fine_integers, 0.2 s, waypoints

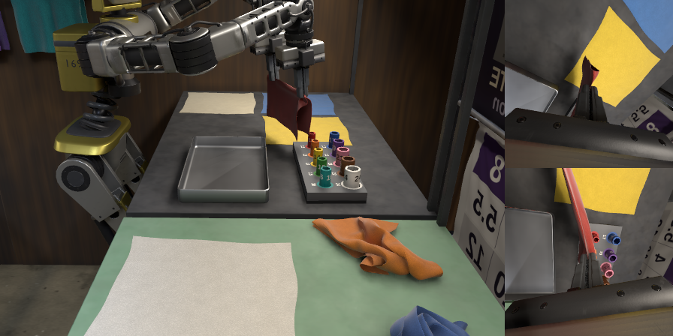R 545 -180 180, 11 5 -99, 91 39 13, 2. L 473 -15 180, 11 5 -99, 91 40 13, 2. Base. Camera 465 -1351 507, -3 91 -42, 100 4 1
54459,-17961,18013,16872,25651,1648,227,47267,-1466,17960,16769,25722,1649,218,0,0,0

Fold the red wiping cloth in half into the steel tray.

55854,-18562,18126,16568,25740,1736,334,48313,-2093,18052,16717,25725,1718,294,1,5,2
